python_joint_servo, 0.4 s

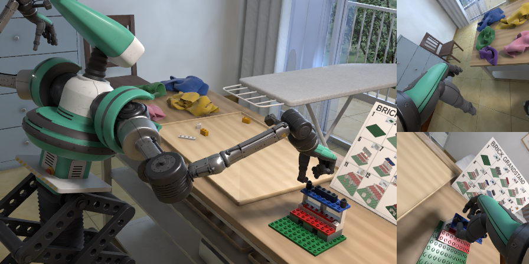R joints 125 117 -82 93 95 -76 -19, 370 -654 118, 3 -2 -100, 99 -10 4, 17, tips 18 25 111, 17 71 115, 6 43 80, -10 40 66, -21 39 59. L joints 115 132 -32 123 111 -110 21, 196 471 289, -2 0 -100, -90 -43 2, 96, tips 15 12 123, 21 -106 124, 4 -106 125, -13 -107 122, -28 -104 102. Torso joints 113. Base. Camera -658 -1230 719, 66 65 -39, 72 -70 5
right.servo_j([2.177, 2.036, -1.435, 1.621, 1.656, -1.318, -0.334])
right.gripper.move(0.017)
right.move_thumb(0.018, 0.025, 0.111)
right.move_index(0.017, 0.071, 0.115)
right.move_middle(0.006, 0.043, 0.080)
right.move_ring(-0.010, 0.040, 0.066)
right.move_little(-0.021, 0.039, 0.059)
left.servo_j([2.004, 2.304, -0.557, 2.140, 1.935, -1.924, 0.372])
left.gripper.move(0.096)
left.move_thumb(0.015, 0.012, 0.123)
left.move_index(0.021, -0.106, 0.124)
left.move_middle(0.004, -0.106, 0.125)
left.move_ring(-0.013, -0.107, 0.122)
left.move_little(-0.028, -0.104, 0.102)
torso.move(0.113)
base.move(0.000, 0.000, 0.000)

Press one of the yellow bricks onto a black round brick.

right.gripper.move(0.096)
right.move_thumb(0.016, -0.011, 0.124)
right.move_index(0.022, 0.106, 0.124)
right.move_middle(0.006, 0.104, 0.125)
